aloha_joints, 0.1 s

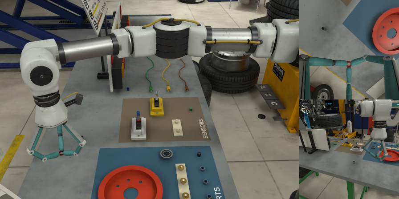R joints 95 12 -88 34 -92 91 102, 752 -83 71, 0 0 -100, -17 98 -1, 12, tips 0 -12 167, 11 6 167, -11 6 167. Torso joints 289. Base. Camera 526 481 652, -3 -83 -56, -100 5 -1
[1.662, 0.202, -1.537, 0.591, -1.606, 1.588, 1.784, 0.07, 0.000, -0.012, 0.167, 0.011, 0.006, 0.167, -0.011, 0.006, 0.167, 0.289, 0.000, 0.000, 0.000]

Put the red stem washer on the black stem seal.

[1.689, 0.401, -1.526, 0.893, -1.589, 1.632, 1.888, 0.00, 0.000, -0.009, 0.165, 0.006, 0.004, 0.165, -0.006, 0.004, 0.165, 0.289, 0.000, 0.000, 0.000]
